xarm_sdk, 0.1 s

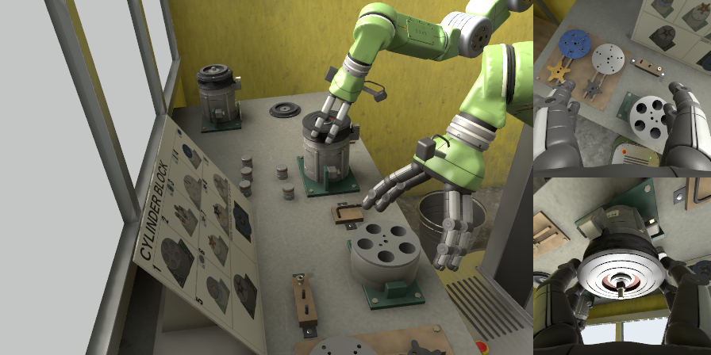R 529 -154 153, 32 -23 -92, 58 81 0, 112, tips 19 -66 148, 18 62 147, -18 63 148, -18 -66 147. L 592 289 199, 54 9 -84, 21 -98 3, 126, tips 18 74 147, 18 -74 147, -18 -74 147, -18 74 147. Base. Camera 899 689 637, -19 -80 -57, -96 29 -8
right.set_servo_cartesian([529.5, -154.2, 152.7, 180.0, 23.0, 144.5])
right.set_gripper_position(757)
right.move_thumb(18.8, -66.2, 147.6)
right.move_index(18.4, 62.1, 147.5)
right.move_middle(-18.4, 63.2, 147.6)
right.move_ring(-18.4, -65.6, 147.0)
left.set_servo_cartesian([591.6, 289.1, 198.9, 178.0, -33.0, 13.4])
left.set_gripper_position(850)
left.move_thumb(18.4, 74.0, 146.6)
left.move_index(18.4, -74.1, 146.5)
left.move_middle(-18.4, -74.1, 146.5)
left.move_ring(-18.4, 74.1, 146.5)
base.move(0.0, 0.0, 0.0)

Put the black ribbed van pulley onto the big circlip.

right.set_servo_cartesian([529.4, -154.3, 152.4, 180.0, 22.9, 144.5])
right.set_gripper_position(850)
right.move_thumb(18.8, -72.6, 146.6)
right.move_index(18.4, 70.4, 147.5)
right.move_middle(-18.4, 71.6, 147.6)
right.move_ring(-18.4, -72.9, 147.0)
left.set_servo_cartesian([591.5, 289.2, 199.3, 178.1, -33.0, 13.4])
base.move(0.2, 0.0, 0.0)
